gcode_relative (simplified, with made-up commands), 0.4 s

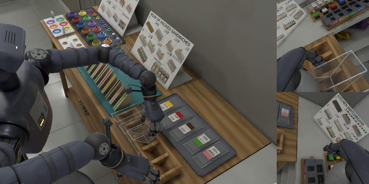R 492 -275 302, 0 0 -100, 100 0 0, 96, tips 15 -12 123, 21 106 124, 4 106 125, -13 107 122, -28 104 102. L 539 44 137, -22 -12 -97, -50 87 0, 53, tips 15 -13 124, 24 -81 125, 7 -81 125, -10 -43 56, -22 -42 51. Base. Camera 492 -704 1111, 1 71 -71, 100 -1 0

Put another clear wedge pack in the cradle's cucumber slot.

T2 G91 G1 X-0.1 Y-0.2 Z-35.8 A0.0 B0.0 C0.0 S38.3
T2 M100 (thumb) -0.5 7.4 1.4
T2 M100 (index) 0.7 -3.3 0.1
T2 M100 (middle) 0.3 -4.1 1.4
